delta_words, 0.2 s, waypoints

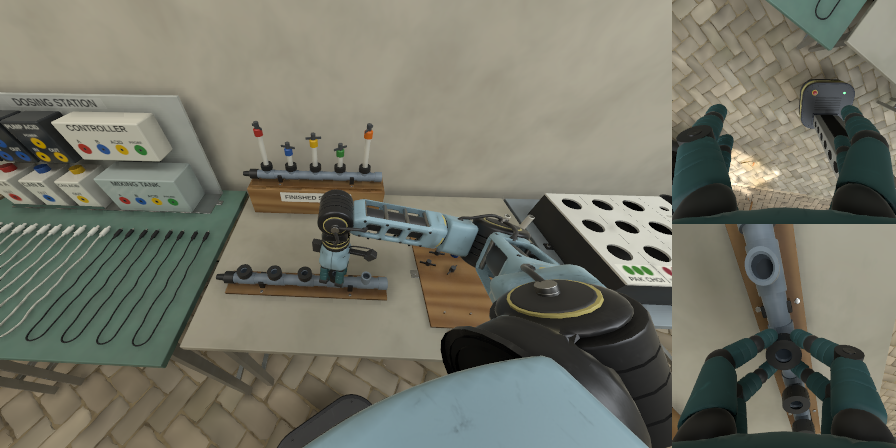R -1 522 309, -1 100 0, -24 0 -97, 11, tips 19 -14 129, 19 14 130, -19 14 130, -19 -14 130. L -462 321 -24, 0 100 0, 87 0 49, 112, tips 19 66 131, 19 -66 131, -19 -66 131, -19 66 131. Base. Head -29 47. Camera 1389, 0 73 68, 100 0 0

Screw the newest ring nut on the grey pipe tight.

R up 1 near 1 cw 22 open 8t500495500i500505500m500505500r500495500 L right 1 tipaway 0 B499499500 E500500
